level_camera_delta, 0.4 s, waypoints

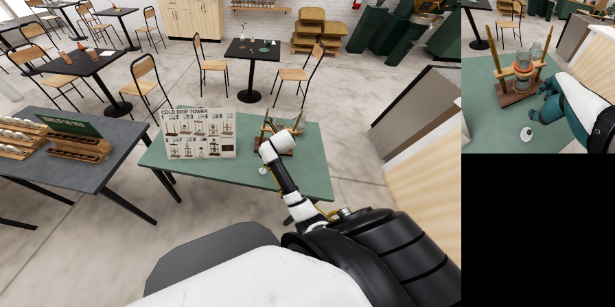R 224 585 510, -23 91 34, 83 0 56, 24, tips 15 19 124, 16 73 125, 6 44 73, -10 40 65, -21 39 59. Base. Camera 781, 0 79 61, 100 0 0

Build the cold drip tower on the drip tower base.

R465548456499474499502t500498500i500502500m500500501r500500501l500500501 B500500500
